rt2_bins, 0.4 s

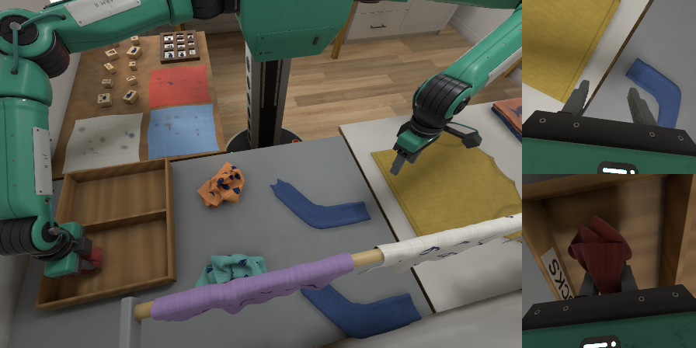R 586 -660 52, -1 0 -100, -100 -1 1, 26. L 564 195 182, 16 6 -99, 35 -94 0, 60. Base. Camera 826 -283 719, -50 15 -85, 24 97 3

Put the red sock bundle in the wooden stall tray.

0 128 129 128 128 128 128 196 128 128 128 128 128 128 116 128 128 128
